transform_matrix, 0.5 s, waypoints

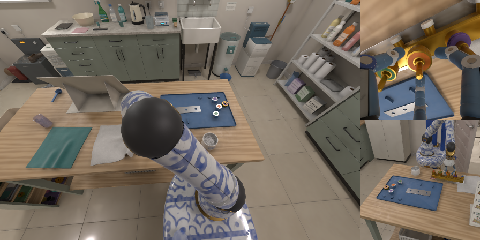R 368 272 958, 0 0 -100, 86 51 0, 55, tips 0 -36 147, 31 17 146, -30 18 146. Base. Head -4 54. Camera 13 146 1588, 59 -4 -81, -7 -100 0
matrix: -0.515 0.857 -0.003 0.368 0.857 0.515 -0.002 0.272 0.000 -0.003 -1.000 0.958; gripper: 0.055; thumb: 0.000 -0.036 0.147; index: 0.031 0.017 0.146; middle: -0.030 0.018 0.146
base: 0.000 0.000 0.000
head: -0.070 0.943

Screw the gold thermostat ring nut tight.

matrix: -0.999 -0.052 0.001 0.368 -0.052 0.999 -0.003 0.272 -0.001 -0.003 -1.000 0.952; thumb: 0.000 -0.035 0.147; index: 0.031 0.018 0.146
